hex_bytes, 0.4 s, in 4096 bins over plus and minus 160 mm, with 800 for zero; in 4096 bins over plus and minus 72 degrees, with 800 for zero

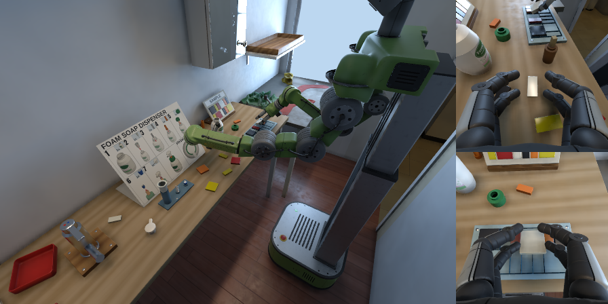R 186 647 1105, -54 76 36, 56 0 83, 22, tips 18 -21 144, 18 17 143, -18 30 146, -18 -28 146. L -26 666 889, 53 61 58, 74 0 -67, 41, tips 18 28 147, 18 -28 147, -18 -29 147, -18 28 147. Base. Camera 712, -1 63 77, 100 2 0

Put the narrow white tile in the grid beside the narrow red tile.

8107F38417FC7EC7FDD398008008008008008008008008008008008007CC802873800800800BD68007B980080084780180083B8018007C6801800800800
